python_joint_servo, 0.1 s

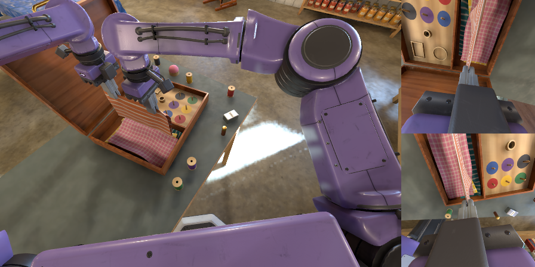R joints 119 -2 74 72 -26 -101 42, 472 97 198, 0 0 -100, 85 -53 0, 2. L joints 129 38 54 87 -29 -100 -54, 550 224 198, -1 -1 -100, -85 52 0, 2. Torso joints 681. Base. Camera 119 -8 583, 53 -7 -84, -12 -99 0
right.servo_j([2.069, -0.042, 1.288, 1.263, -0.462, -1.758, 0.727])
right.gripper.move(0.002)
left.servo_j([2.244, 0.666, 0.937, 1.516, -0.500, -1.741, -0.937])
left.gripper.move(0.002)
torso.move(0.681)
base.move(0.000, 0.000, 0.000)

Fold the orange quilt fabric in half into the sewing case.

right.servo_j([2.033, -0.029, 1.269, 1.227, -0.492, -1.753, 0.677])
right.gripper.move(0.003)
left.servo_j([2.176, 0.600, 0.961, 1.419, -0.513, -1.723, -0.964])
left.gripper.move(0.003)
